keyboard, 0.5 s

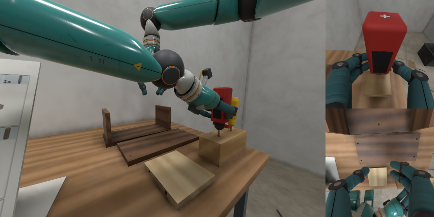R -38 -8 408, 1 100 0, 83 0 56, 44, tips 0 -31 145, 12 30 146, -12 30 146. L 178 65 336, 74 47 49, 55 0 -83, 35, tips 0 27 145, 12 -26 146, -12 -25 146. Base. Camera 209, 0 14 99, 100 0 0

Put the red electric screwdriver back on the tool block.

L> f1 z5 thumb 0 39 16 index 0 -33 12 middle 0 -34 13
